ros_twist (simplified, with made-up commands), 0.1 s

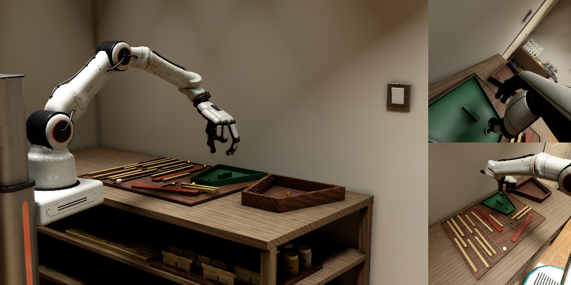R 740 -251 959, -1 0 -100, -3 -100 0, 54, tips 21 29 177, 34 105 178, 9 104 178, -14 57 94, -30 56 84. Base. Camera -1358 -1353 1414, 87 47 -18, 48 -88 0

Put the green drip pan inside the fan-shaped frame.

twist: {linear: {x: 0.089, y: 0.019, z: -0.080}, angular: {x: -0.03, y: -0.07, z: -0.31}}
gripper: {position: 0.054}
thumb: {thumb_x: 0.000, thumb_y: 0.000, thumb_z: 0.000}
index: {index_x: 0.000, index_y: 0.000, index_z: 0.000}
middle: {middle_x: 0.000, middle_y: 0.000, middle_z: 0.000}
ring: {ring_x: 0.000, ring_y: 0.000, ring_z: 0.000}
little: {little_x: 0.000, little_y: 0.000, little_z: 0.000}
cmd_vel: {linear: {x: 0.000, y: 0.000}, angular: {z: 0.00}}
